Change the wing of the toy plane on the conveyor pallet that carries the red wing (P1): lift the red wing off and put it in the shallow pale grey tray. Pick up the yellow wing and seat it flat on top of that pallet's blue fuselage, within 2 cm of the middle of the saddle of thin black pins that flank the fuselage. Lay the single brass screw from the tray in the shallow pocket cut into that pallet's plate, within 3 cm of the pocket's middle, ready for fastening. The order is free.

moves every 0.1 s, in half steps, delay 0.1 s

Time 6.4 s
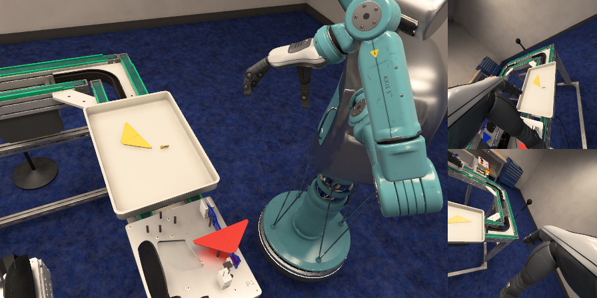C547 R524587490500600500405500532096t515488623i521606624m504606625e592574528 L539599380500600500595500468096t515512623i521394624m504394625e588602328

hold
Lm500502500
Li498500500m500519499
Li496500500m500544485
Li495500500m501555462
Lm502541456
Li498500500m502517469
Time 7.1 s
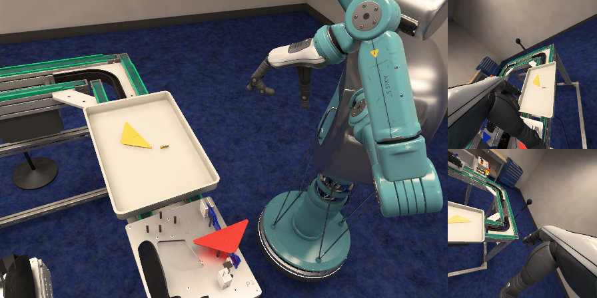C547 R524587490500600500405500532096t515488623i521606624m504606625e592574528 L539599380500600500595500468073t515512623i516395624m505452591e588602328

hold
Lm500501494
Li500501500m500500496
Lt500494501i500506501m500500497
Lt500489501i500511501
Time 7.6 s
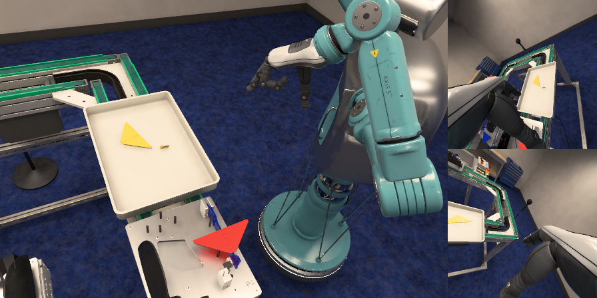C547 R524587490500600500405500532096t515488623i521606624m504606625e592574528 L539599380500600500595500468069t515511623i516397624m506456575e588602328

Lt500488501i500514498
Lt500489499i499514492
Lt500489493i500513485
Lt500487485i501511486
Lt500490484i501510491
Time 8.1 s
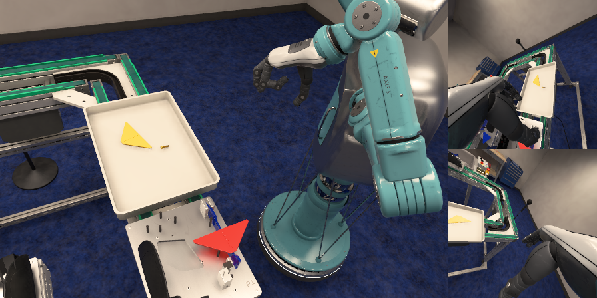C547 R524587490500600500405500532096t515488623i521606624m504606625e592574528 L539599380500600500595500468036t516490618i516421611m506456575e588602328

Lt501491489i501510497
Lt501489495i500506499
Lt501490498i501505499
Lt500495499i500501499
Lt500498499i501506498m500500498
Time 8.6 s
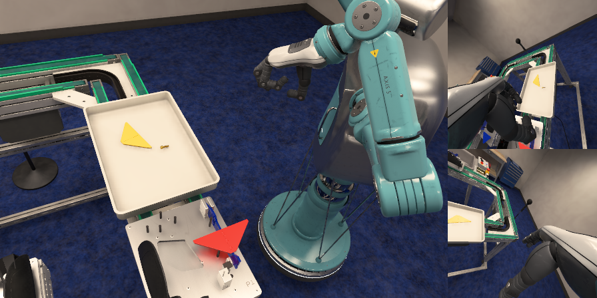C547 R524587490500600500405500532096t515488623i521606624m504606625e592574528 L539599380500600500595500468017t517476606i517431607m506456575e588602328

Lt500504500i500502500m500500499
Lt500498500i500502501
Lt501497500m500500501
hold
Lt501496499i501505498m500500499
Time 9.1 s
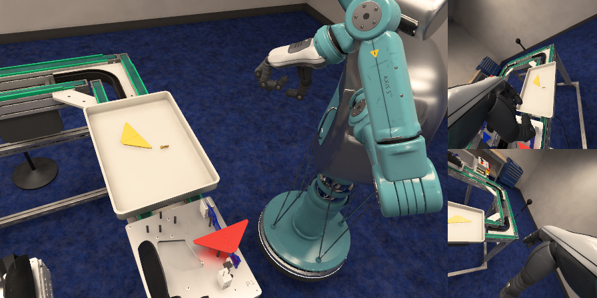C547 R524587490500600500405500532096t515488623i521606624m504606625e592574528 L539599380500600500595500468014t517474606i517434608m506456574e588602328

Lt501490496i502511495m500500497
Lt500498500i500502500m500500501
Lt499502501i499495502m500500502
Li499493503
Lt500503501
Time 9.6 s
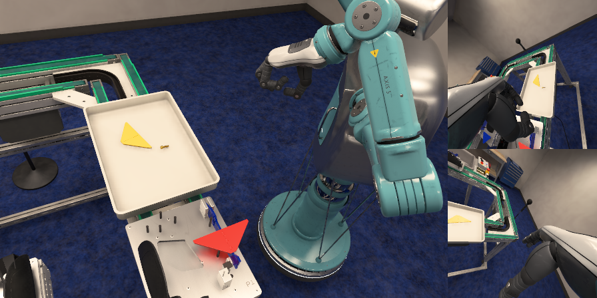C547 R524587490500600500405500532096t515488623i521606624m504606625e592574528 L539599380500600500595500468010t517471606i518435608m506456574e588602328

hold
L499500498
L492502493501500502500
L482504486504502502500
L470508477508504504500
L459514466509504506500
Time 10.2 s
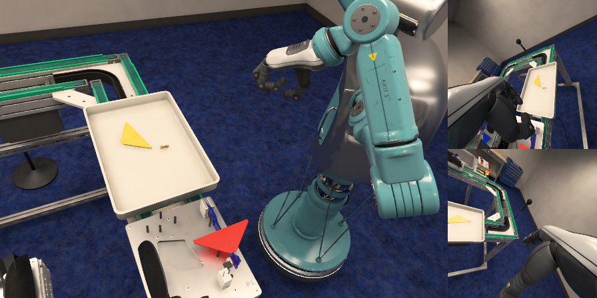C547 R524587490500600500405500532096t515488623i521606624m504606625e592574528 L537599378499600502594502467012t517472606i518434608m506456574e587606328

L449524459510506507500
L436534456512506509500
L426548456510508507500
L419562459509508506500e453582518
L412578466509510506500e445590529
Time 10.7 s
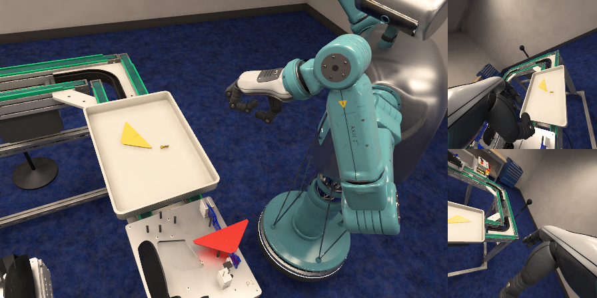C547 R524587490500600500405500532096t515488623i521606624m504606625e592574528 L520608367494599513592511462012t517472606i518434608m506456574e578625329

L407592483508514504500e443590541
L406606498504514502500e444590552
L409614519500518500500e441584565
L411620542496522498500e441576575
L417620563493524498500e443568583
